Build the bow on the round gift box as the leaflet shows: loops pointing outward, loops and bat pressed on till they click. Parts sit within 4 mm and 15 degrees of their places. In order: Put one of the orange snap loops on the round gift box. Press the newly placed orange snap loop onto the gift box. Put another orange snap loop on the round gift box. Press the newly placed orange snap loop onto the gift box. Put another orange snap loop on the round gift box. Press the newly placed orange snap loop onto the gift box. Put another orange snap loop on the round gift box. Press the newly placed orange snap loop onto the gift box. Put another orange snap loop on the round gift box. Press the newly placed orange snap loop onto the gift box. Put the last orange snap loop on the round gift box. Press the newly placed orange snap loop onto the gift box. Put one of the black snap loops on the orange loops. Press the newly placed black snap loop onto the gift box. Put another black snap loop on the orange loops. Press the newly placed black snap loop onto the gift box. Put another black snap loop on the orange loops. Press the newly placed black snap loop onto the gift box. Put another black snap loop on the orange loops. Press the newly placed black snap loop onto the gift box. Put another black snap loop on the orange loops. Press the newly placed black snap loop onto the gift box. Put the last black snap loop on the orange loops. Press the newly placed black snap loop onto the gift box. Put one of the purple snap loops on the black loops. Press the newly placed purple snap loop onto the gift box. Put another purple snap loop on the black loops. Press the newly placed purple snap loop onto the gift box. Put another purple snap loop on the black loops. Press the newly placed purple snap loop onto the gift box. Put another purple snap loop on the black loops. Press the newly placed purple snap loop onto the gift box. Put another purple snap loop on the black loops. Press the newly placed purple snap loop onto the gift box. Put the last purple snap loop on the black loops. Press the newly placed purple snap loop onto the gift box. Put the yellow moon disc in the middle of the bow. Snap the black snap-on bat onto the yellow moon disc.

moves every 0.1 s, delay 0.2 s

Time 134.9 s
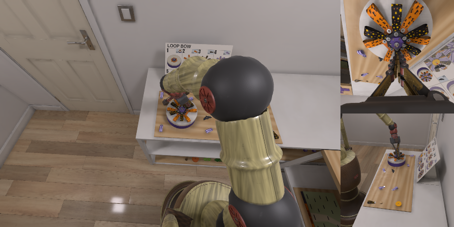C560 R530677374540589521456498590003e531543287

R544475487505519508500
R552486485505520509500
R555496483505521509500
R556501483505521508500
R555505483504521507500
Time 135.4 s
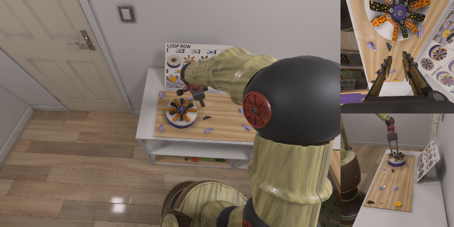C559 R551666368532593517488486598032e544535276

R555507483504521507500
R555509483504522508500
R555510483504522508500
R555511483503522507500e523502506
R554513483502522506500e524504509
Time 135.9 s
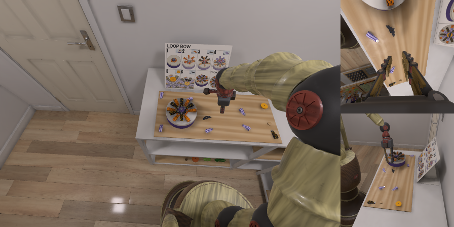C559 R576670361525596513524481595032e553534273

R554514483502522506500e526506510
R553515483502522506500e527508510
R554514484502522506500e529509511
R554515484501522506500e531511512
R554516483501522506500e533514512
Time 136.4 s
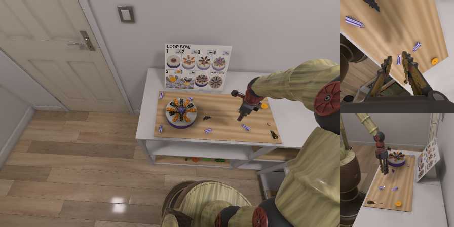C559 R604678353516598509561483577032e566536276

R553516483500522505500e534515512
R553516484500522505500e536517512
R552517484499522505500e537519512
R552518484499522505500e539521511
R551517484499522504500e538522510
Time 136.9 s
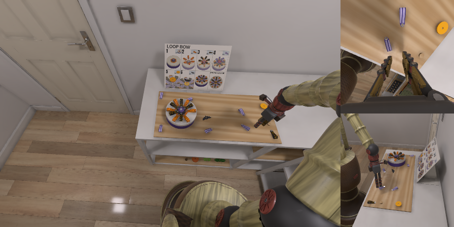C559 R631687346508600505588491547032e582542280

R546515486499520503500e535522508
R538513488498516502500e530521507
R527509491499512502500e523517506
R517505494499508501500e515512505
R508502497e508507505
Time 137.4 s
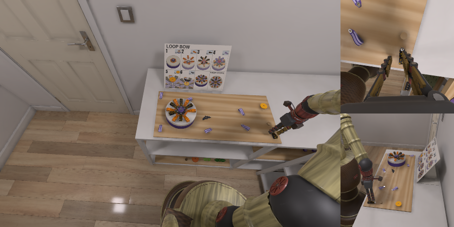C559 R654696339500600501599500515032e600552284

R502500499500501499500
hold
hold
hold
hold
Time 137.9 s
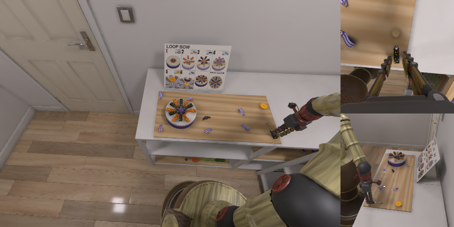C559 R657698338500600500600500509032e604555284

R498498500
R496498501
hold
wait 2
R499505499
R499511499
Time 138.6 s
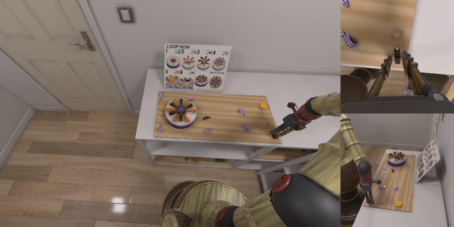C559 R657698338500600500600500509032e603555284

R499513499
R499509500
hold
R498500499
hold
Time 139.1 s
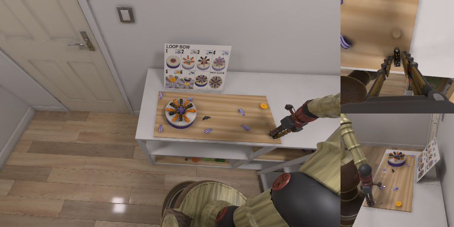C559 R657703338500600500600500509032e605557286

R499499499500500500481
hold
hold
hold
hold
hold
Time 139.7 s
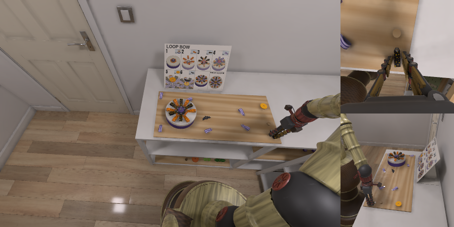C559 R657703338500600500600500509029e605558286

hold
hold
R499498500500500500492
hold
hold
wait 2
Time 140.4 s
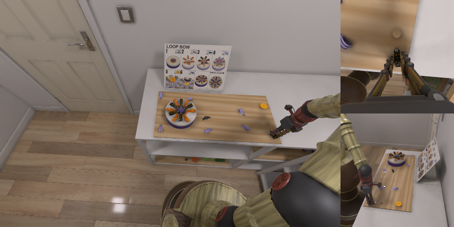C559 R657703338500600500600500509018e605558286

hold
hold
R497487499
R494475500500499499504
R484464503500495499500
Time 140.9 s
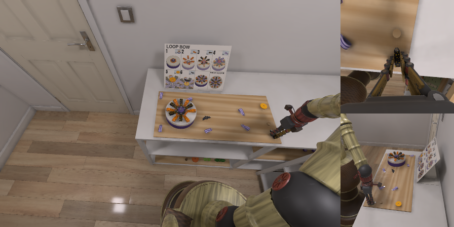C559 R656702338499600500600501509017e604557286

R472462505500492500500
R461464507500491500500
R453469509500490501500
R448474510499489501500
R447478510499489501500
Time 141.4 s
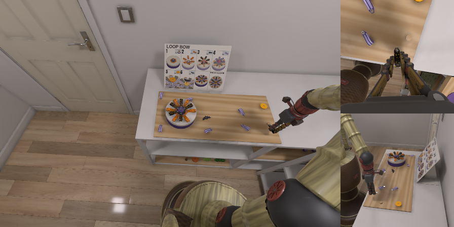C559 R642685341501600501598499522017e591545280

R446481511500490501500
R445483511500490501500
R444484511500489501500
R444486510500489501500
R444487510500489501500
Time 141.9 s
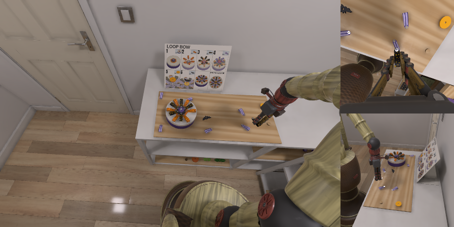C559 R615676347501600500592499540017e576538276

R444489510500490501500
R445490511500490501500
R445491511500489502500
R444492511500489502500
R444493511500490501500
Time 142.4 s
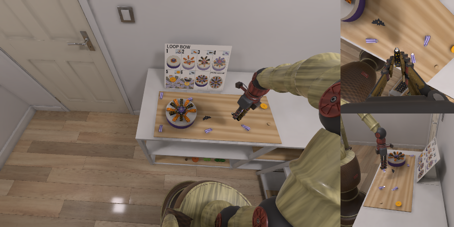C559 R586671352501600500583499556017e564534274

R444494511500490501500
R444496511501489501500
R444498511501489501500
R444501511500489501500
R444505511500490502500
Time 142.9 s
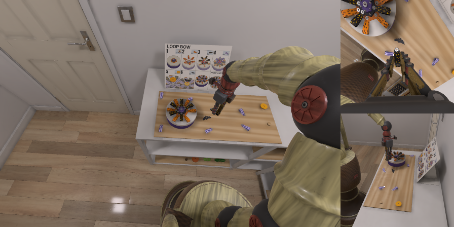C559 R561668358501600500572499570017e556534274

R446510511500490502500
R453518509500490501500
R462524507500491501500
R477527504501494501500
R491523502501497501500
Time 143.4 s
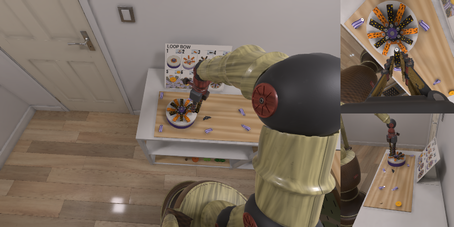C559 R534674363501600499558500582017e546537281

R499514500
R501507499
hold
hold
hold
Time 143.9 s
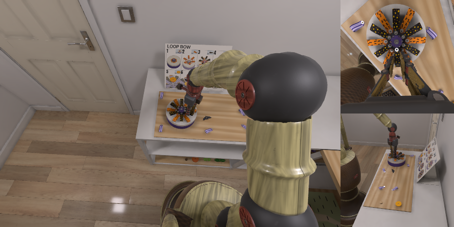C559 R530683364500600500555500584017e543542287

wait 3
R502498498
hold
R502498498
hold
hold
